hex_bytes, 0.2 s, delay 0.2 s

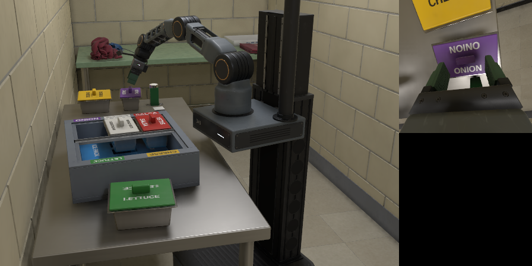R -327 503 2128, -42 91 -6, -14 0 99, 74. Base. Camera 639, 0 34 94, 100 1 0

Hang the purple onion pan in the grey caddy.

7FD8018A280080080036D800800800
